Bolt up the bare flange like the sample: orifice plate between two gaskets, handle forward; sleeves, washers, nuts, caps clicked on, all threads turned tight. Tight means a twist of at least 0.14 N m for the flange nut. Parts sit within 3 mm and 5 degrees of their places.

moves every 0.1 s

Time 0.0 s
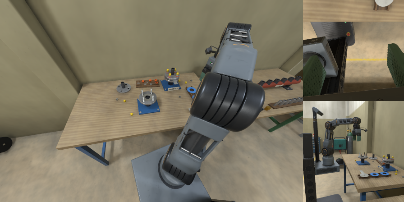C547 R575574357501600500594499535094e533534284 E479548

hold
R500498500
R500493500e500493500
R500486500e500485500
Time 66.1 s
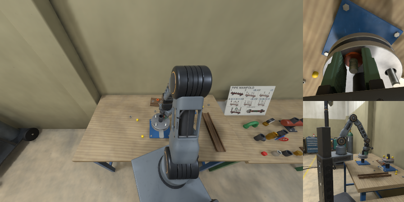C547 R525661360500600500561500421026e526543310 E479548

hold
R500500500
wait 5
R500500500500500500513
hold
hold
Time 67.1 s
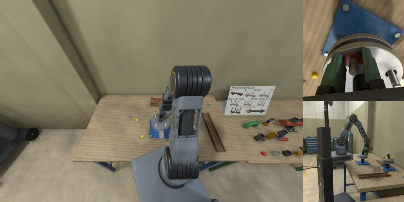C547 R525662360500600500561500421032e526543311 E479548

hold
hold
R500492501
R500479502500501500500
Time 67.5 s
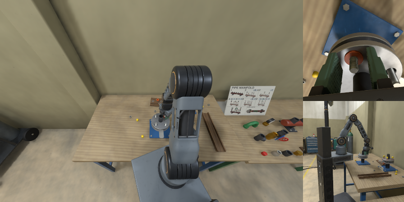C547 R525659360500600500561500421039e526543310 E479548

R498470512500503500500
R495469528500505500500
R491481545500506500500
R489499554499506500500
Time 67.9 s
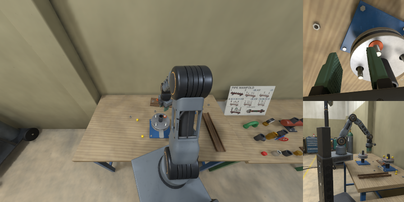C547 R522649374500600500555500417039e525542309 E479548

R488514557500506500500
R488522557500506500500
R489525556500507500500
R489526556501507501500
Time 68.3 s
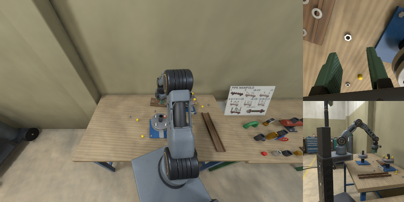C547 R518658397500600499547499412039e523556328 E479548

R489527556501506501500
R489528555501506500500
R490530550501506500500
R491531544501506500500
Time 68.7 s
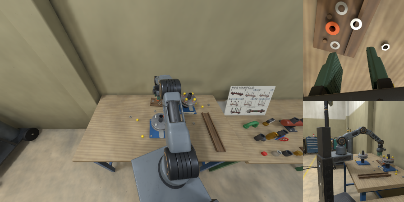C547 R513669419500600499538499408039e521578343 E479548

R494528532501505500500
R496523519501503500500
R498516509
R500510503500501500500
